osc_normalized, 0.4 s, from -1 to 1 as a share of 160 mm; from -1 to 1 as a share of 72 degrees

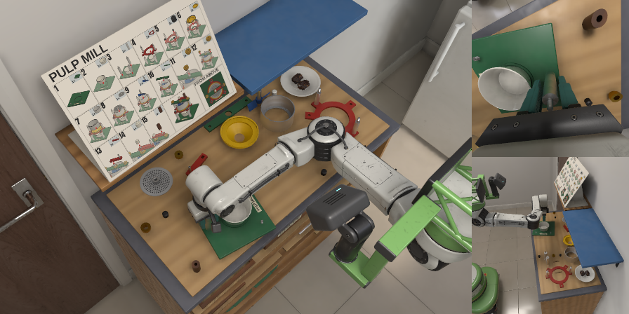R 820 267 78, 0 0 -100, 20 98 0, 34. Base. Camera 341 601 1359, 39 -36 -85, -68 -74 0

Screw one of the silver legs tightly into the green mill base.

[0.002, 0.002, 0.004, 0.001, 0.000, 0.645, 0.28, 0.000, 0.000, 0.000]
